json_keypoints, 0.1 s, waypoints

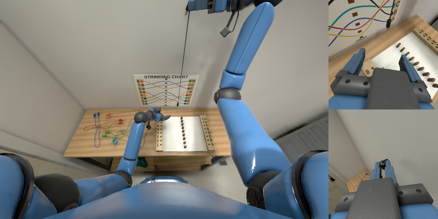R 651 -110 1509, 56 81 -21, 82 -57 0, 14. L 569 -2 947, 57 -59 -57, -72 -70 0, 89. Base. Camera 104 0 1597, 61 -1 -80, -1 -100 0
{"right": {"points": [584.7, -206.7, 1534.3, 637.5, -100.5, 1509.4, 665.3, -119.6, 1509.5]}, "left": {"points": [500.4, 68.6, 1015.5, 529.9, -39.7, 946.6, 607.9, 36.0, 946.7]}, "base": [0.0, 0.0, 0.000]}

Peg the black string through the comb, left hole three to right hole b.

{"right": {"points": [585.1, -207.3, 1533.4, 643.8, -105.2, 1508.4, 660.2, -116.6, 1508.3]}, "left": {"points": [560.6, 2.0, 1003.0, 600.6, -95.9, 933.7, 657.6, -40.5, 933.9]}, "base": [0.3, 0.2, 0.000]}
